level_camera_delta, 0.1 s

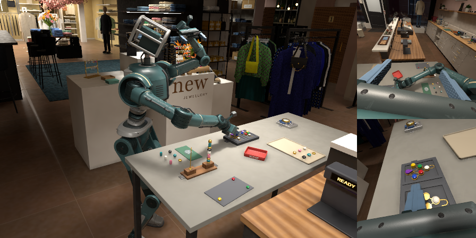R 377 653 1460, 69 54 48, 57 0 -82, 0. L 102 131 1568, 38 29 -88, -92 13 -36, 110. Base. Camera 697, 1 37 93, 100 -3 0

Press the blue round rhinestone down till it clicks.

R500494500500500500501 L500500500 B500500500
